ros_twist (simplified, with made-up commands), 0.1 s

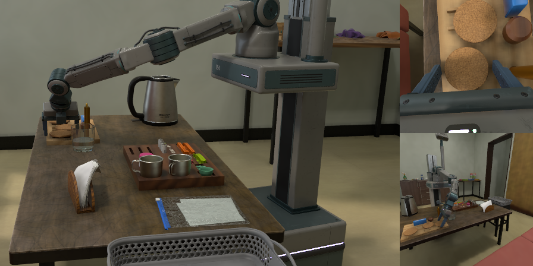R 689 -241 36, -7 -49 -87, -99 14 0, 92. Base. Camera 985 1555 512, -41 -88 -26, -91 41 4

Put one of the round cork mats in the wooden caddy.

twist: {linear: {x: -0.001, y: 0.004, z: -0.004}, angular: {x: 0.00, y: 0.00, z: 0.00}}
gripper: {position: 0.092}
cmd_vel: {linear: {x: 0.000, y: 0.000}, angular: {z: 0.00}}
